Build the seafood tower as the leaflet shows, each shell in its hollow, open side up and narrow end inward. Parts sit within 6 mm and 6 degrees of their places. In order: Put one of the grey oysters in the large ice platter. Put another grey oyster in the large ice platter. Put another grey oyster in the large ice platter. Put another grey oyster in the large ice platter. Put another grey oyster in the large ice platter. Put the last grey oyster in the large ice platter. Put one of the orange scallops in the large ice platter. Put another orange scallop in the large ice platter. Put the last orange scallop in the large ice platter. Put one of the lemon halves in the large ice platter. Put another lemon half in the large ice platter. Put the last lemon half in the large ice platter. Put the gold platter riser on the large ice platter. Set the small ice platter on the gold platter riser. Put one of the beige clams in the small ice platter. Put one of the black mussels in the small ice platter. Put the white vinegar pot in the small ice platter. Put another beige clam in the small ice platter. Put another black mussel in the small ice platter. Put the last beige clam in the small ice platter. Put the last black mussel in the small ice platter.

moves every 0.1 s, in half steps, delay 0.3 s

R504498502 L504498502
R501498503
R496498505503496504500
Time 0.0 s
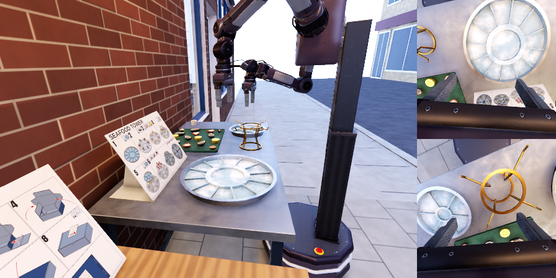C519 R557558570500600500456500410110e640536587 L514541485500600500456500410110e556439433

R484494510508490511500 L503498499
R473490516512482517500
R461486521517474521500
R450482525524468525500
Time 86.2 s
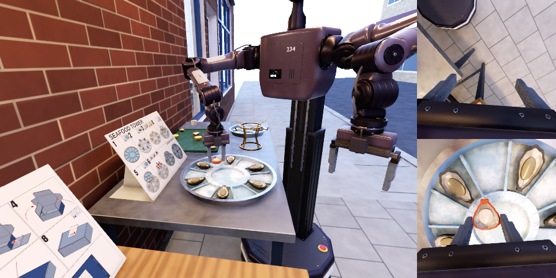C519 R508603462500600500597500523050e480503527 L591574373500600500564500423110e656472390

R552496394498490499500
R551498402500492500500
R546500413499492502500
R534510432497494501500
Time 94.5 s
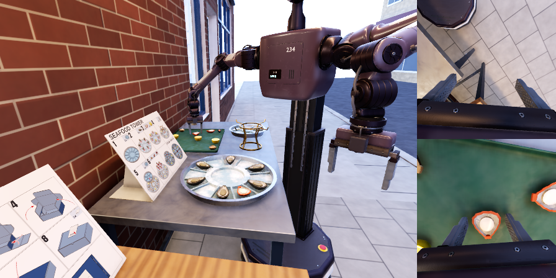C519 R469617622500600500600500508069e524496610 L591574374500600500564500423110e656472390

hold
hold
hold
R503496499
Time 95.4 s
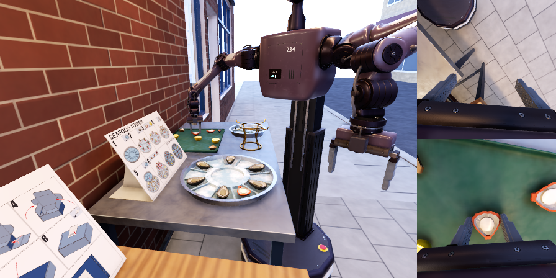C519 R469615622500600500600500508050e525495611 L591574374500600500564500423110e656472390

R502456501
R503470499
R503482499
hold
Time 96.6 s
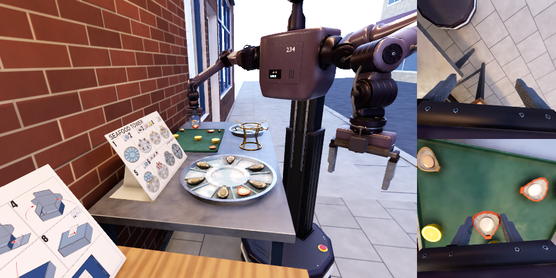C519 R469603620499600499600501509050e531491613 L591574374500600500564500423110e656472390

R507498393500474500500e492502498
R508498384500472500500e479504492
R508498384500472500500e473506492
R507498382498472499500
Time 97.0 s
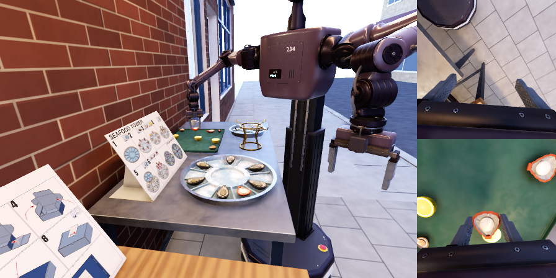C519 R470603601499600500597501525050e531491613 L591574374500600500564500423110e655472389

R507498382498472499500
R507500384500472500500
R507498384500472500500
R507498382498472499500
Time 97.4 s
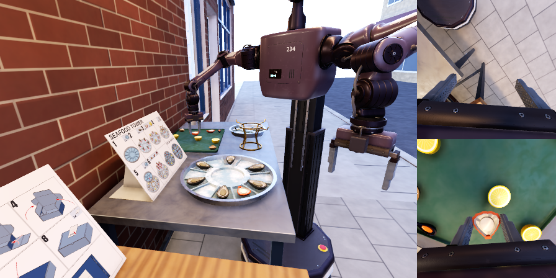C519 R472603571500600500588500548050e523493610 L591574373500600500564500423110e655472389

R507498382498472499500
R507498384499472502500
R507498384499470502500
R507498384500470500500
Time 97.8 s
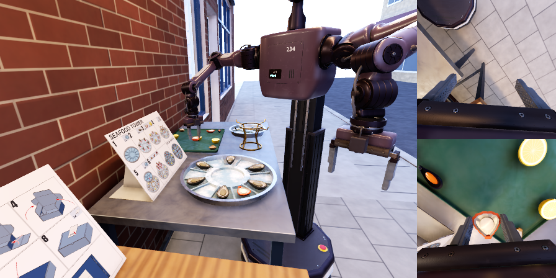C519 R473603548500600499577500564050e508495601 L591574373500600500564500423110e656472389

R507498384500472500500e427512412
R507498384500472500500e432506401
R507498384500472500500
R508498384500472500500
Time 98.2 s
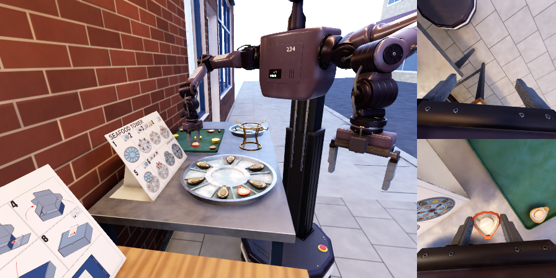C519 R474603522500600500561500579050e492498585 L591574373500600500564500423110e656472390

R507498384497472501500
R507498384497472501500
R507498388500474500500
R506498399500476500500
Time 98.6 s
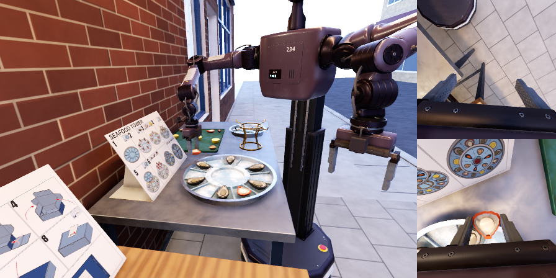C519 R475603495500600500542500591050e481500562 L591574373500600500564500423110e656472390

R505502414500478500500
R505512438497484501500
R504524460497490501500e504510449
R501536483
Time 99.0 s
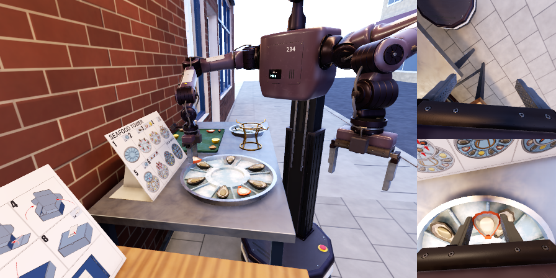C519 R476603472500600500524500597050e478502539 L591574373500600500564500423110e656472390

R499542497
R500536504
R501522503500500500510
R499510502500500500508
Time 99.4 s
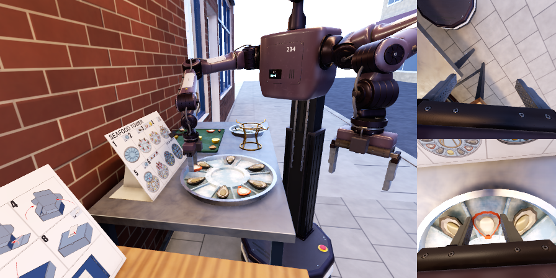C519 R477611466500600499520500598050e479506532 L591574373500600500564500423110e656472390

hold
hold
hold
hold
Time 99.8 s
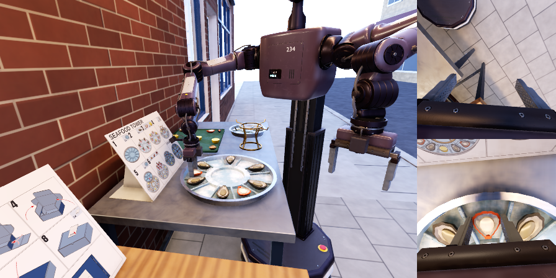C519 R477614466500600500520500598059e480507531 L591574373500600500564500423110e656472390

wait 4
R500498504
hold
R500500504
hold
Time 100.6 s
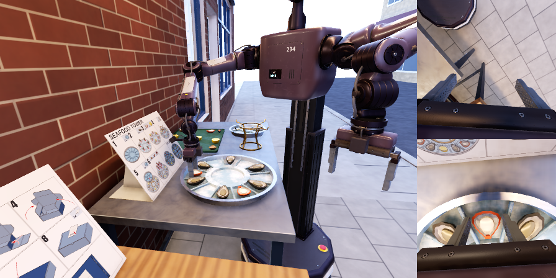C519 R477614466500600500520500598058e479507531 L591574373500600500564500423110e656472390

hold
R501486503
R500472504500500500511
R501458512
R504450524502498501500
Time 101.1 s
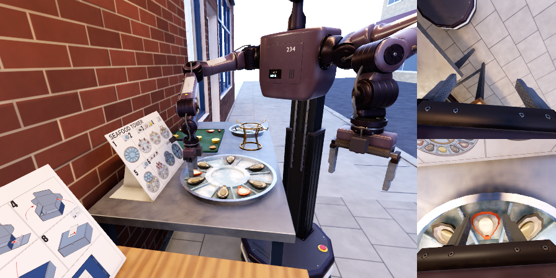C519 R476612467500600499520500598058e479507532 L591574373500600500564500423110e656472390

R507462550
R510482578500498500500
R513496604500496500500
R515498618500496500500e512488601
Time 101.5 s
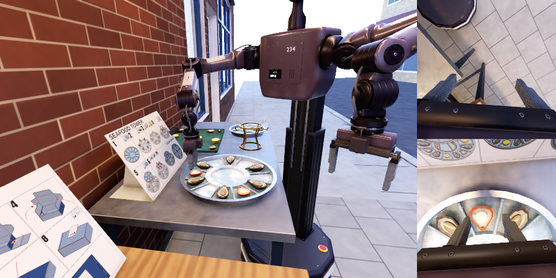C519 R478604474500600500519500598069e478502539 L591574373500600500564500423110e656472390

R516500620500496500500e521486605
R516500620500496500500e532488606
R518500621501496498500
R516500620500496500500
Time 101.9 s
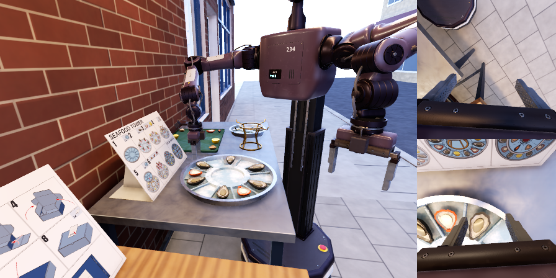C519 R481603500499600500516500599069e481500562 L591574373500600500564500423110e656472390

R518500621500496500500
R518500621500496500500
R518500621500496500500
R518500621501496498500
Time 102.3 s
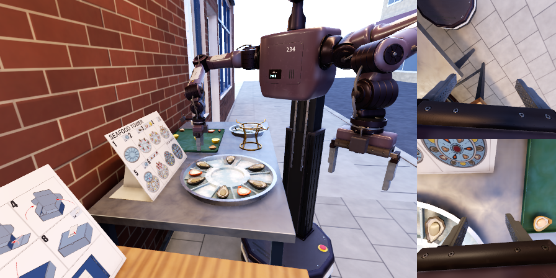C519 R484603527499600500512500599069e494498588 L591574373500600500564500423110e656472390

R516500620501496498500
R516500620500494500500e603482558
R517500619e602484546
R519500619500496500500e593482533
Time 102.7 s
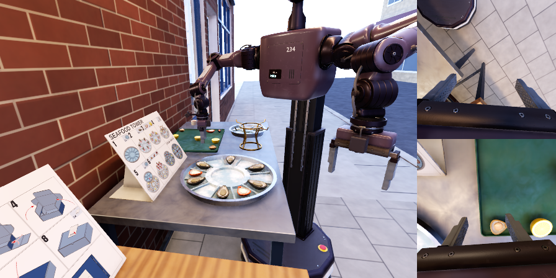C519 R487604550500600500510500600069e516494606 L591574374500600500564500423110e656472390

R518500621502496501500e583476522
R518500621502496501500e569474513
R516498620500496500500e563478508
R517498619500496500500e549480503
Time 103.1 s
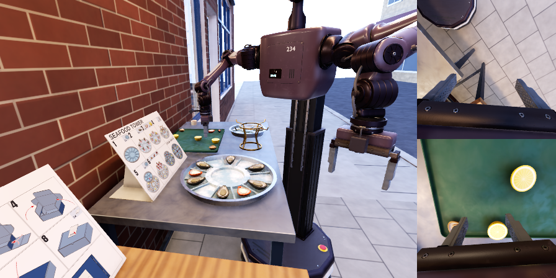C519 R491604577500600500506500600069e537490614 L591574374500600500564500423110e656472389

R517500619500496500500e535482501
R517500619500496500500e522482500
R517500614500496500500e518488500
R515500604502496501500
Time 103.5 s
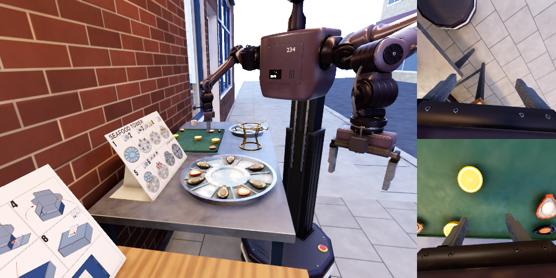C519 R494604603500600500503500600069e549485615 L591574373500600500564500423110e655472389

R512500586502496501500
R511498565
R508498544
R505498527
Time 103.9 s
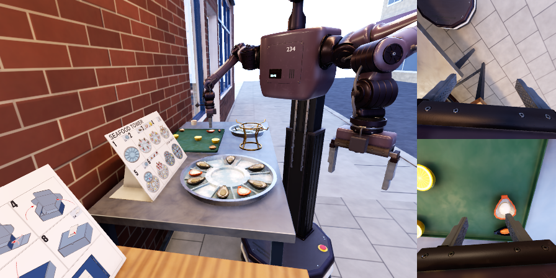C519 R497604628500600500500500600069e550483615 L591574374500600500564500423110e655472389

hold
hold
hold
R502500501
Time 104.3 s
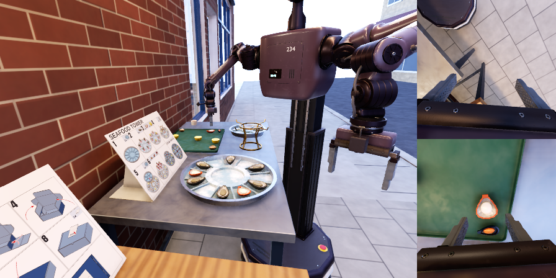C519 R498604633500600500500500600069e550483615 L591574373500600500564500423110e655472389

R502502501
R503512499
R503524499500498500500
R501542498e488530503
R503552499
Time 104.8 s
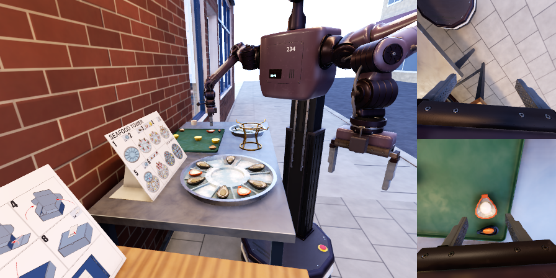C519 R498604633500600500500500600069e549483615 L591574373500600500564500423110e655472389

R503542499
R504526502
R502510501
hold
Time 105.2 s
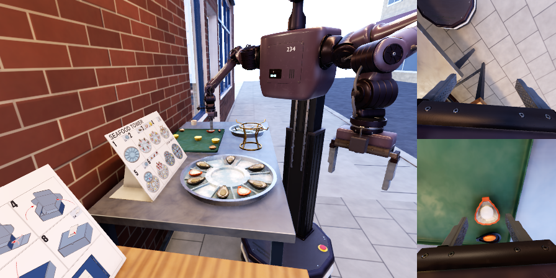C519 R498614633500600500499500600069e546489616 L591574373500600500564500423110e655472389

R503498499
R503500499500500500475
R502500501
hold
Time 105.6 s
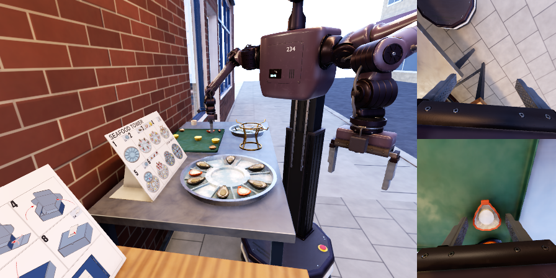C519 R498616633500600500499500600069e545490616 L591574373500600500564500423110e655472389

hold
hold
hold
hold
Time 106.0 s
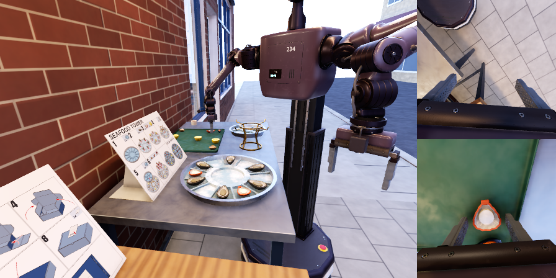C519 R498617633500600500499500600058e545490616 L591574374500600500564500423110e655472389

hold
R503494499
R503486499
R502474501
R502460501
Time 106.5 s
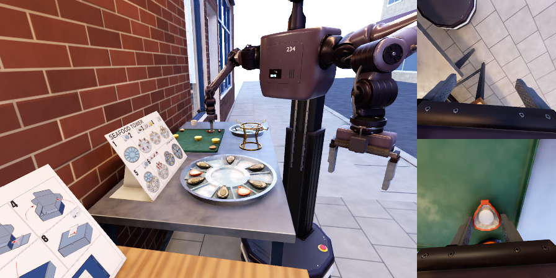C519 R498616633500600500499500600050e545490616 L591574374500600500564500423110e655472389

R503452499
R504454500e521478499
R502464501
R502476501
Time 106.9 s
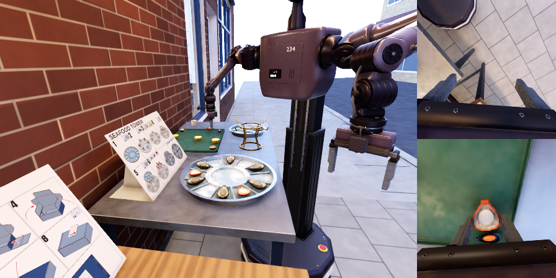C519 R498608633500600500499500600050e548485615 L591574374500600500564500423110e655472389

R500488500
hold
R502498501
hold
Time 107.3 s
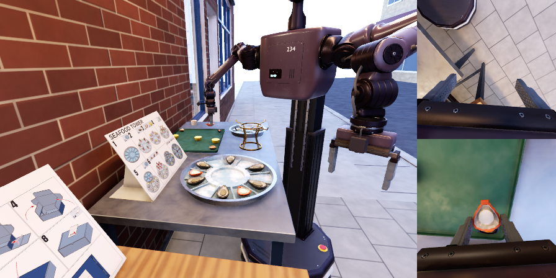C519 R498603633500600500499500600050e550482615 L591574373500600500564500423110e655472389

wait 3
R503500499
hold
R503498499
hold
hold
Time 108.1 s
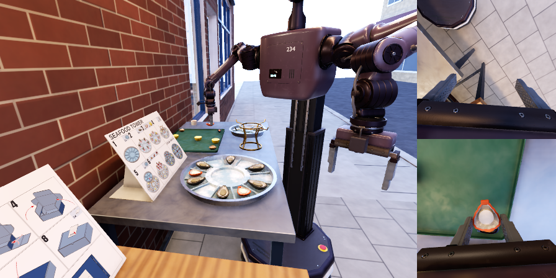C519 R498603632500600500499500600050e550482615 L591574373500600500564500423110e655472389

R501498489499498502500
R499498473499496502500
R498500448500492500500
R496500425500488500500
R493498399498484499500e496502500
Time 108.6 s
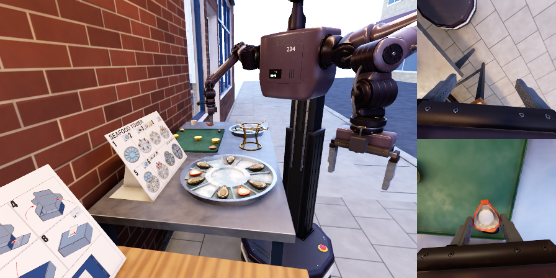C519 R498603629499600500497500600050e551482615 L591574374500600500564500423110e655472389

R493498384498482499500e493508501
R497498377500482500500e482508500
R503498377500480500500e476510500
R507500377500480500500
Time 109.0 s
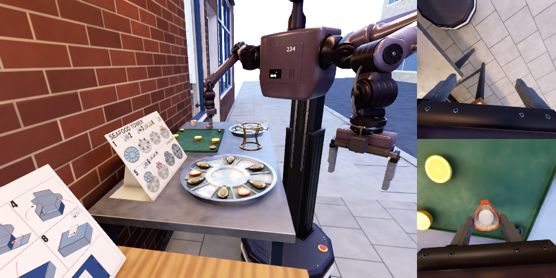C519 R496603608500600499486501599050e550482615 L591574373500600500564500423110e655472389

R512500377498480499500
R516498377498480499500e445520494
R523498378499480502500e436526490
R526498380499480502500e424528484
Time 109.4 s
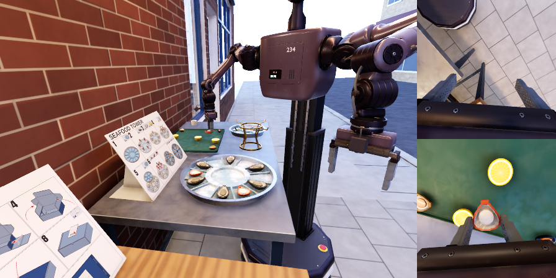C519 R497603581500600500471500596050e542484615 L591574373500600500564500423110e656472390

R532500380498480499500e406532473
R538500383498480499500e393532460
R541498385500478500500e382534440
R550498386500478500500
